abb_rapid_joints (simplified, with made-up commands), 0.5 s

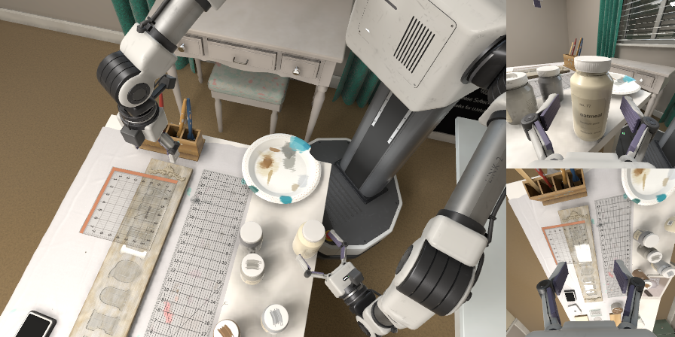R joints 122 -17 60 10 -61 153, 679 -81 303, 0 -1 -100, -60 80 0, 76. L joints 79 25 80 70 -95 -2, 437 226 79, 9 -100 0, -100 -9 0, 96. Torso joints 737. Camera 717 348 961, -26 -38 -89, -86 52 3
T_ROB_R: MoveAbsJ [121.6,-17.4,60.0,10.0,-60.6,153.3], v10, fine, tool0;
T_ROB_R: g_MoveTo 76.0;
T_ROB_L: MoveAbsJ [78.7,24.9,80.1,70.5,-94.5,-2.4], v10, fine, tool0;
T_ROB_L: g_MoveTo 96.0;
Set_torso [737.4];

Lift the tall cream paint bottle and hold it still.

T_ROB_R: MoveAbsJ [121.6,-17.5,60.0,10.1,-60.6,153.3], v10, fine, tool0;
T_ROB_L: MoveAbsJ [79.3,21.3,82.7,74.0,-93.1,-4.1], v80, fine, tool0;
